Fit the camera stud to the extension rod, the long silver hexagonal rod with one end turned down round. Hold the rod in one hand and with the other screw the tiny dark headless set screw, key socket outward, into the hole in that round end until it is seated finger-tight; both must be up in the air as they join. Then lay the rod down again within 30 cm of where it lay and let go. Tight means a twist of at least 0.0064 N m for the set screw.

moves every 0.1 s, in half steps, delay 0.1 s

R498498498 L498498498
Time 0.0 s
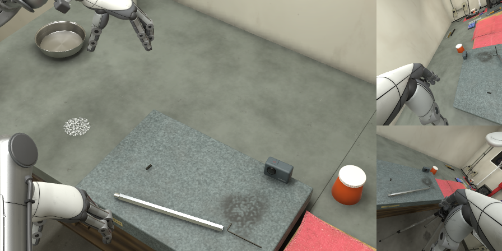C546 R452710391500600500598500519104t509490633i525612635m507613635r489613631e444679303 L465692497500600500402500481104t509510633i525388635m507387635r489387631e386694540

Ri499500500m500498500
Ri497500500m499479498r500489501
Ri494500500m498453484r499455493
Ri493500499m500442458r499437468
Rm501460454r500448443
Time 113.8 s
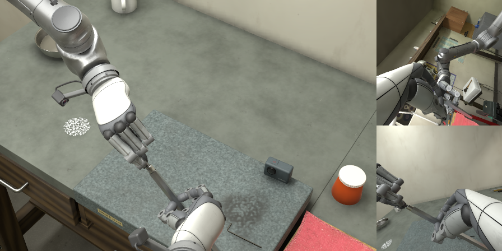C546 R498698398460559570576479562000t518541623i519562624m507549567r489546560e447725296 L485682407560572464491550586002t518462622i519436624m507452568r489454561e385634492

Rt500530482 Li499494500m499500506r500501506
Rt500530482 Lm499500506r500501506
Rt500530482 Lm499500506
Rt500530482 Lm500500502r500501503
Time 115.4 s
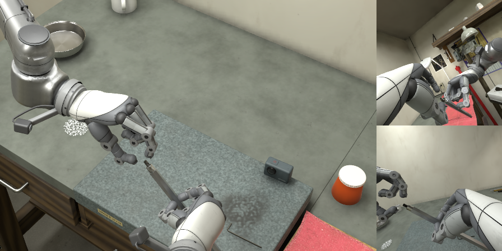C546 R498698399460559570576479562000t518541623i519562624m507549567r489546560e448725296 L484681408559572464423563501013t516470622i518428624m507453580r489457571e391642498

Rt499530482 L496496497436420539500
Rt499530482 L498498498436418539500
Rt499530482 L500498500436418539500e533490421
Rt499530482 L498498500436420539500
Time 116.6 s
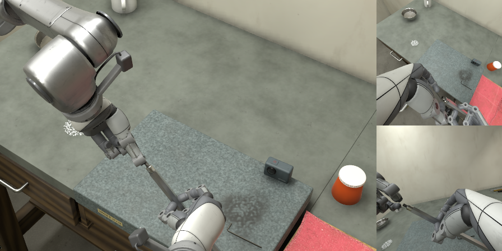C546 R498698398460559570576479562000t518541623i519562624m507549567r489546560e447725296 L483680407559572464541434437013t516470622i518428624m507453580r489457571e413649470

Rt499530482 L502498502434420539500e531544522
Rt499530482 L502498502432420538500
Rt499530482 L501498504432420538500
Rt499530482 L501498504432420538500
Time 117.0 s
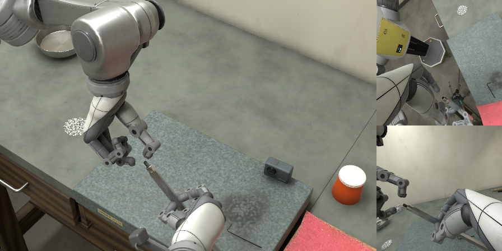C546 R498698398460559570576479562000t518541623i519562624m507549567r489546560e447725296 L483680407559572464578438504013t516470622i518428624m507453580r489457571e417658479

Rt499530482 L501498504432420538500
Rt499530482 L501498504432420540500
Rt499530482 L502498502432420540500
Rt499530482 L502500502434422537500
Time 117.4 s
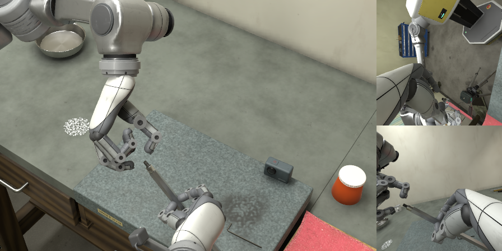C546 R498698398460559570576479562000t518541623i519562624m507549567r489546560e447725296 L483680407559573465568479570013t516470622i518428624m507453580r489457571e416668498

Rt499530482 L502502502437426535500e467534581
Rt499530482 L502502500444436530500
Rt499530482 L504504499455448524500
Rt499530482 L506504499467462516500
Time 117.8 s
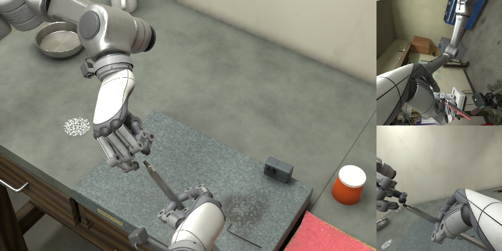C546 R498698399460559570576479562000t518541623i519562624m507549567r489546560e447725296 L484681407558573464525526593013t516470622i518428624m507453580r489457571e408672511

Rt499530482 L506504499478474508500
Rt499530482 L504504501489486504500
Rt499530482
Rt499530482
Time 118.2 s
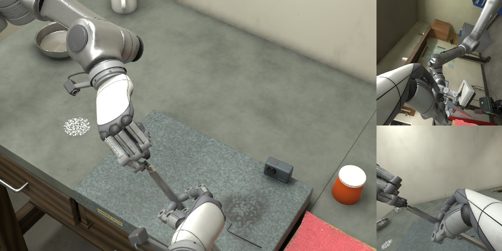C546 R498698399460559570576479562000t518541623i519562624m507549567r489546560e447725296 L485682407559572464508539592013t516470622i518428624m507453580r489457571e406672514

Rt499530482
Rt499530482
Rt499530482 Lt501497500i501504500
Rt499530482 L496498499500500502500t501496500i501505500
Rt499530482 Lt501496500i501505500
Rt499530482 Lt501496500i500505500
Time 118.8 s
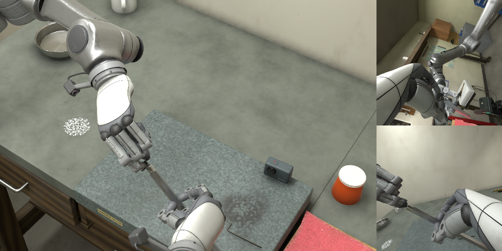C546 R498698399460559570576479562000t518541623i519562624m507549567r489546560e447725296 L485682407559572464508539592008t517467622i519432624m507453580r489457571e407671513

Rt499530482 L498498502t501496500i500505500
Rt499530482 Lt500496500i500505500
Rt499530482 Lt501496500i501505500
Rt499530482 Lt501496501i501505500
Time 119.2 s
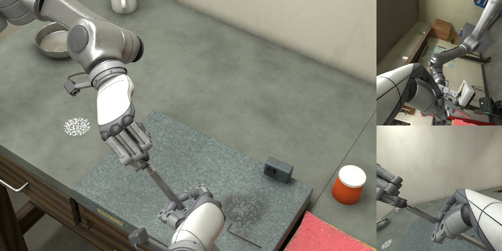C546 R498698399460559570576479562000t518541623i519562624m507549567r489546560e447725296 L485682407559572464508539592000t518462622i519438624m507453580r489457571e407672513

Rt499530482 Lt501496501i501506500
Rt499530482 Lt501495500i500505499
Rt499530482 Lt500498499i500502499
Rt499530482 Lt500496498i500504497m500500499r500500498
Rt499530482 L498498502502502498500t500493497i501506496m500500496r500500497
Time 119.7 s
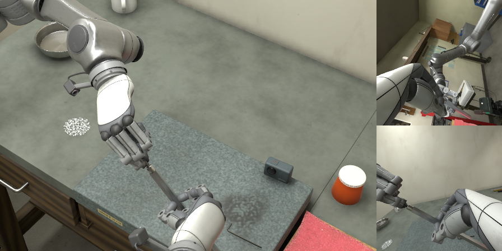C546 R498698398460559570576479562000t518541623i519562624m507549567r489546560e447725296 L485682407559572464508539592000t518459623i519442624m507453580r489457571e407671513

Rt499530482 L498498502507506497500t500494498r500500497
Rt499530482 L498498500512514492500t500495498i501504498m500500497r500500497
Rt499530482 L498498500519522487500t500496499i501504499m500500497r500500497
Rt499530482 L498500500528534483500t500497499i500502499m500500497r500500497
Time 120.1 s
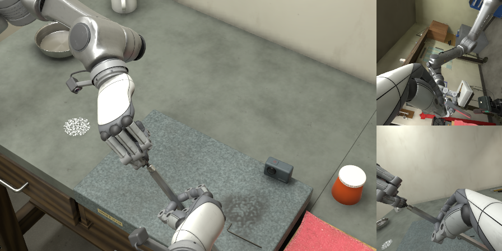C546 R498698398460559570576479562000t518541623i519562624m507549567r489546560e447725296 L485682407559572464516533593000t518458622i520443623m507453576r489456567e409672511

Rt499530482 L496500499536542480500t500496499i500503499m500500497r500499497
Rt499530482 L498498500541552475500t500495498i500504498m500500497
Rt499530482 L498498498548558472500t500494498i501505498m500500497r500499498
Rt499530482 L496498497552562469500t500494497m500500497r500499497
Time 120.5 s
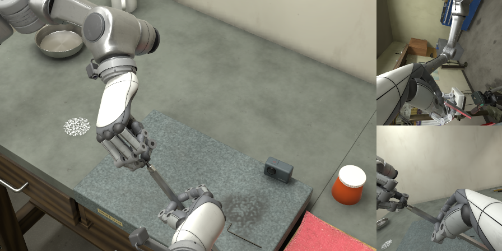C546 R498698399460559570576479562000t518541623i519562624m507549567r489546560e447725296 L485682407559572464549504587000t518458622i519443623m507453572r489456564e415671501

Rt499530482 L496498497555564467500t500493497i501506497m500499497
Rt499530482 L496498499555566467500t500492497i501507497r500499498
Rt499530482 L496500499555564467500t500492497r500499499
Rt499530482 L496500499555564467500t500492497
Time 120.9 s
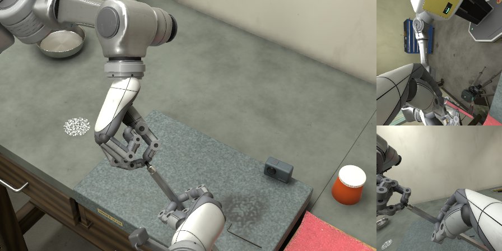C546 R498698398460559570576479562000t518541623i519562624m507549567r489546560e447725296 L485682407559572463578462550000t518458622i519443623m507452568r489454561e419664485

Rt499530482 L496498501555564467500
Rt499530482 L498498502555564467500t500492497
Rt499530482 L498500502555564467500t500492497
Rt499530482 L496500501555562467500t500492497
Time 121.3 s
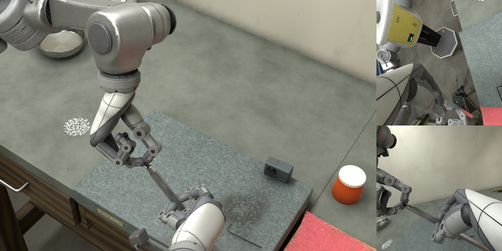C546 R498698398460559570576479562000t518541623i519562624m507549567r489546560e447725296 L485682406559572463575435493000t518458622i519443624m507452568r489454561e417656473

Rt499530482 L496500501555564467500t500492497
Rt499530482 L496500501555564467500t500492497
Rt499530482 L496500499555564467500t500492497e473462483
Rt499530482 L498500502555564465500t500492497
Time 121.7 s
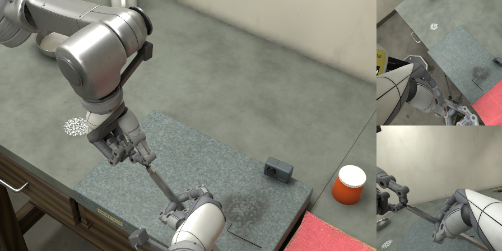C546 R498698398460559570576479562000t518541623i519562624m507549567r489546560e447725296 L485682406558573463543434438000t518458622i519443624m507452568r489454561e412648469

Rt499530482 L498498502555564465500t500492497
Rt499530482 L498500502553566467500t500492497
Rt499530482 L498500502553566467500t500492497
Rt499530482 L497500504553564467500t500492497
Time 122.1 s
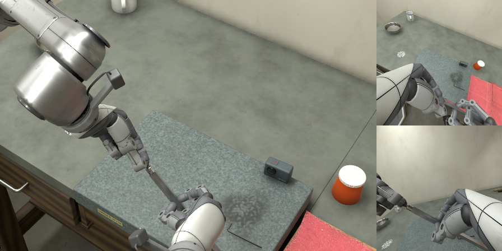C546 R498698398460559570576479562000t518541623i519562624m507549567r489546560e447725296 L485682406558573464492460409000t518458622i519443624m507452568r489454561e405642472

Rt499530482 L495500503553564467500t500492497
Rt499530482 L496500501553564467500t500492497
Rt499530482 L498500502552564469500t500492497
Rt499530482 L498500502550564469500t500492497
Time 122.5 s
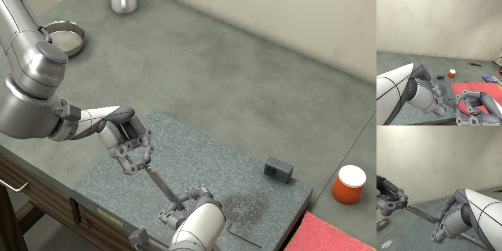C546 R498698398460559570576479562000t518541623i519562624m507549567r489546560e447725296 L485682407559573464445503416000t518458622i519443624m507452568r489454561e400639480

Rt499530482 L498500502550564469500t500492497e477502549
Rt499530482 L497500504551564467500t500492497
Rt499530482 L498500502551564467500t500492497
Rt499530482 L498500502550564469500t500492497
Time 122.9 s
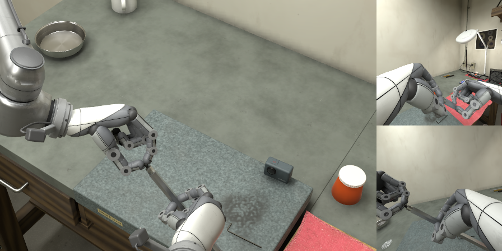C546 R498698398460559570576479562000t518541623i519562624m507549567r489546560e448725297 L485682407559573465421544458000t518458622i519443624m507452568r489454561e394640491

Rt499530482 L499500504550566469500t500492497e486518556
Rt499530482 L499500504550566469500t500492497
Rt499530482 L498500502550566469500t499492497
Rt499530482 L500500502550564469500t499492497
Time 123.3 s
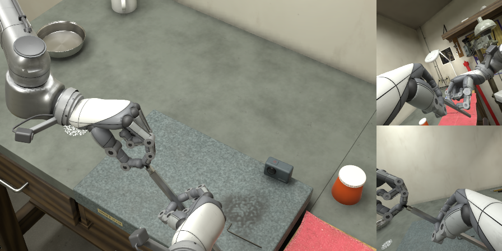C546 R498698398460559570576479562000t518541623i519562624m507549567r489546560e447725296 L485682407559573465427567517000t518458622i519443624m507452568r489454561e390642501

Rt499530482 L502498502550566469500t499492497
Rt499530482 L500496500546562470500t499492497
Rt499530482 L498496500542556473500t499492497
Rt499530482 L500498502536546478500t499492497e497474451
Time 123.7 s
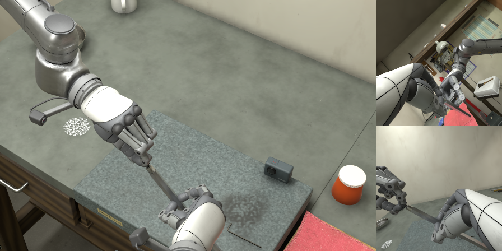C546 R498698399460559570576479562000t518541623i519562624m507549567r489546560e447725296 L485682407559572464462564567000t518458622i519443624m507452568r489454561e384634494

Rt499530482 L502498502531536483500t499492497
Rt499530482 L502500502521526487500t499492497
Rt499530482 L500498502514516492500t499492497
Rt499530482 L500498502507508497500t499492497
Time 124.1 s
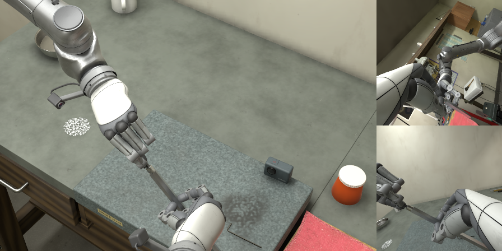C546 R498698398460559570576479562000t518541623i519562624m507549567r489546560e448725296 L485682407559572464488552585000t518458622i519443624m507452568r489454561e384632489

Rt499530482 Lt499492497
Rt499530482 Lt499492497
Rt499530482 L500498502t499492497
Rt499530482 Lt499492497
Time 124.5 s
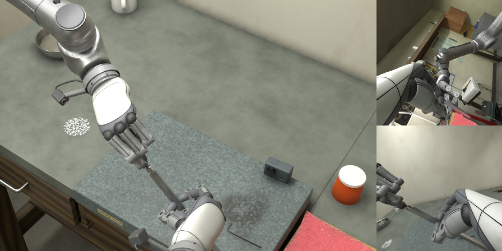C546 R498698398460559570576479562000t518541623i519562624m507549567r489546560e447725296 L485682407559573465490550586000t518458622i519443624m507452568r489454561e384632488

Rt499530482 Lt500496499i501503499
Rt499530482 Lt500501500i500500501
Rt499530482 Li500499500
Rt499530482 Lt500501500
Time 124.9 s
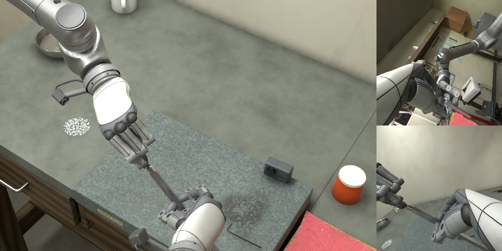C546 R498698398460559570576479562000t518541623i519562624m507549567r489546560e447725296 L485682407559573465490550586000t518459622i520442624m507452568r489454561e384632488

Rt499530482 Lt500501500i500499499
Rt499530482 Lt500502500i500498500
Rt499530482 Lt499506500i499493500m500500501r500500501
Rt499530482 Lt498509500i498489500m500501506r500502505
Rt499530482 Lt498510500i498489500r500503507
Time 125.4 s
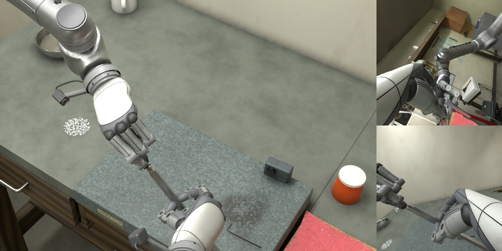C546 R498698398460559570576479562000t518541623i519562624m507549567r489546560e447725296 L485682407559573465490550586003t517463622i519437624m507452569r489454561e384632488

Rt499530482 Lt499506500m500500507r500502507
Rt499530482 Lt500502500m500500506r500501505
Rt499530482 Lm500500505r500500503
Rt499530482 Lr500500502
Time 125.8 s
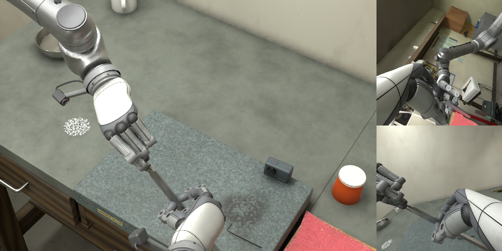C546 R498698398460559570576479562000t518541623i519562624m507549567r489546560e447725296 L485682407559573465490550586014t516471622i518428624m507453578r489457570e384632488

Rt499530482
Rt499530482 L495496503498498502500
Rt499530482 L493494505493492503500
Rt499530482 L491492504484480509500
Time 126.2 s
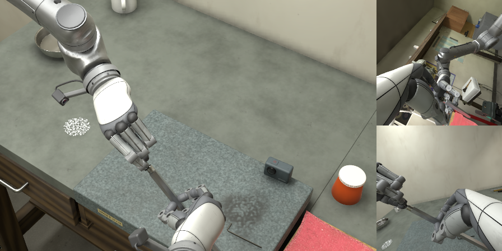C546 R498698398460559570576479562000t518541623i519562624m507549567r489546560e447725296 L485682407559573465487552585014t516471622i518428624m507453580r489457571e384632489

Rt499530482 L491492504473468515500
Rt499530482 L491492503462454521500
Rt499530482 L493496503452440528500
Rt499530482 L495498503445430535500e543566567
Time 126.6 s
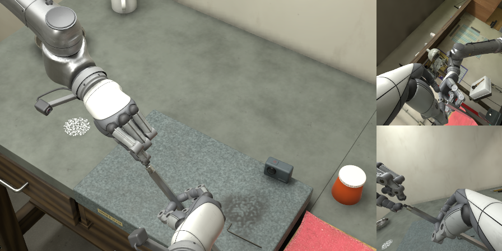C546 R498698398460559570576479562000t518541623i519562624m507549567r489546560e447725296 L484680407559573464455566560014t516471622i518428624m507453580r489457571e383635497

Rt499530482 L495500505438424538500e552558540
Rt499530482 L495498505436420537500
Rt498530482 L496496499434418537500
Rt498530482 L495496495436418539500e533484431
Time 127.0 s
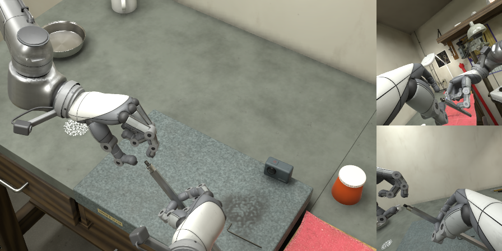C546 R498698399460559570576479562000t518541623i519562624m507549567r489546560e448725296 L484681408558573464420560492014t516471622i518428624m507453580r489457571e392642499

Rt498530482 L498498498436418539500
Rt498530482 L498498498436418537500
Rt498530482 L498498500436418539500e533492421
Rt498530482 L498496500436420539500
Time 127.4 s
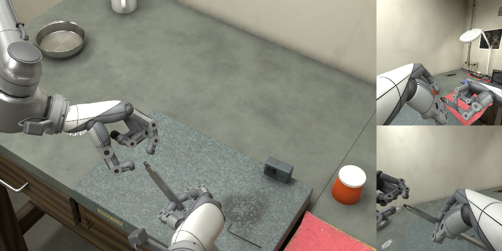C546 R498698398460559570576479562000t518541623i519562624m507549567r489546560e448725296 L483681407559572464433518428014t516471622i518428624m507453580r489457571e398639484

Rt498530482 L498496500436418539500
Rt498530482 L500498500438418540500
Rt498530482 L502498500436420539500
Rt498530482 L502496500436420539500
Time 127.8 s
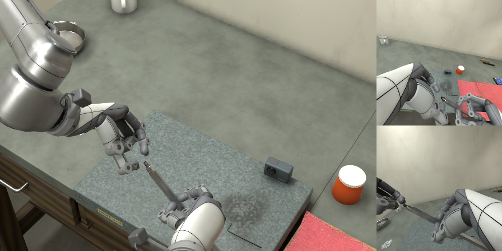C546 R498698398460559570576479562000t518541623i519562624m507549567r489546560e448725296 L483681407559573464486465407014t516471622i518428624m507453580r489457571e405642473

Rt498530482 L500496502434418539500
Rt498530482 L500496500434418539500
Rt498530482 L502498500434420539500
Rt498530482 L502498502434420539500
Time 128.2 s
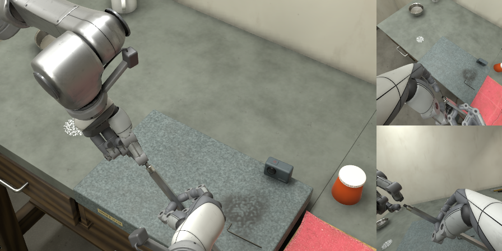C546 R498698398460559570576479562000t518541623i519562624m507549567r489546560e448725296 L483680407559573464548433443014t516471622i518428624m507453580r489457571e413650470

Rt498530482 L502498502434418539500e531544520
Rt498530482 L501498504434418539500
Rt498530482 L501498504434418539500
Rt498530482 L501498504434420539500
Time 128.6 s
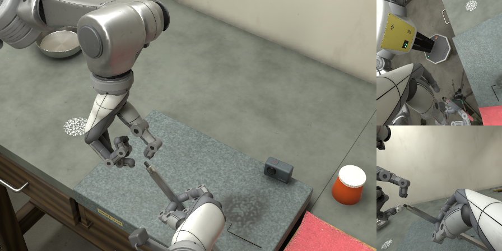C546 R498698398460559570576479562000t518541623i519562624m507549567r489546560e447725296 L483680407559573465580442513014t516471622i518428624m507453580r489457571e418658478

Rt498530482 L502498502434418539500
Rt498530482 L502498502432418538500
Rt498530482 L501498504432418538500
Rt498530482 L501500504434422537500
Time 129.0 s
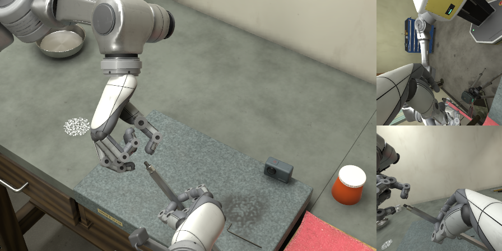C546 R498698398460559570576479562000t518541623i519562624m507549567r489546560e447725296 L484680407558573465563486576014t516471622i518428624m507453580r489457571e416668497

Rt498530482 L502502500437426533500e469534582
Rt498530482 L504504499446434529500
Rt498530482 L504504499455446524500
Rt498530482 L504504499467462516500
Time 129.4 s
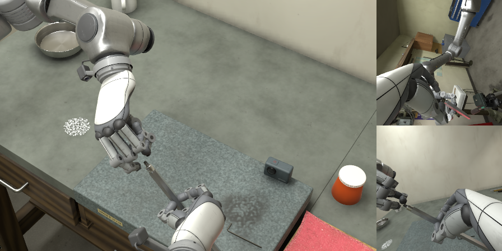C546 R498698399460559570576479562000t518541623i519562624m507549567r489546560e447725296 L484681407558573465521528594014t516471622i518428624m507453580r489457571e409672511

Rt498530482 L504504499478476510500
Rt498530482 L502502500489488504500
Rt498530482 L502502500496494501500
Rt498530482
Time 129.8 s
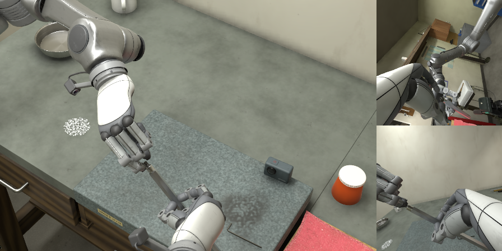C546 R498698399460559570576479562000t518541623i519562624m507549567r489546560e447725296 L485682407559573464508539592014t516471622i518428624m507453580r489457571e407672513

Rt498530482 L496498501
Rt498530482 Li500501500
Rt498530482 Lt501496500i501504500
Rt498530482 Lt501495500i501505500
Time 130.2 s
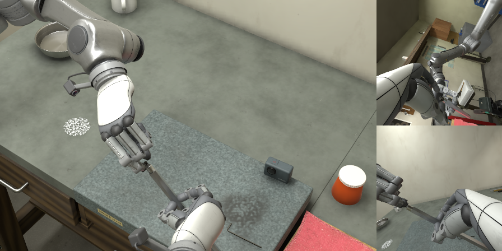C546 R498698399460559570576479562000t518541623i519562624m507549567r489546560e447725296 L485682407559573464507539592012t516470622i518429624m507453580r489457571e407672513

Rt498530482 Lt501495500i501505500
Rt498530482 Lt501495500i500505500
Rt498530482 Lt501495500i500505500
Rt498530482 Lt501495500i500505500
